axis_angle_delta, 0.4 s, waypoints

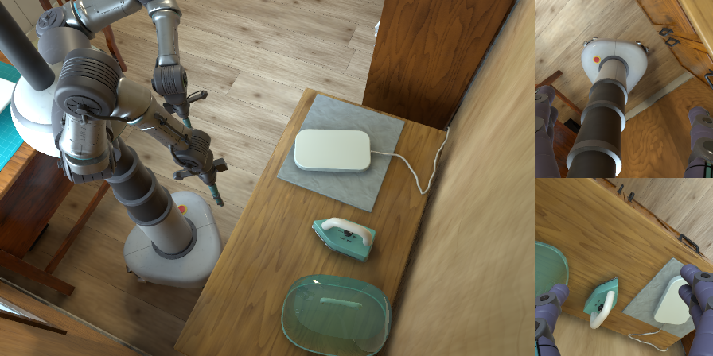R 238 -264 326, 11 -1 -99, 12 99 0, 74, tips 0 -43 96, 8 42 97, -8 42 97. L 222 -43 277, 0 0 -100, 0 -100 0, 83, tips 0 50 96, 8 -49 97, -8 -49 97. Camera 243 -719 1199, 11 44 -89, 93 -35 -6

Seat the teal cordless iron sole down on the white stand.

right position: 8.4 -4.3 -0.4; rotation: 0.06 -0.70 -0.71 27.5; gripper: 4.7; thumb: 0.0 1.2 0.0; index: 0.0 -1.6 0.0; middle: 0.0 -1.6 0.0
left position: 0.0 0.0 0.0
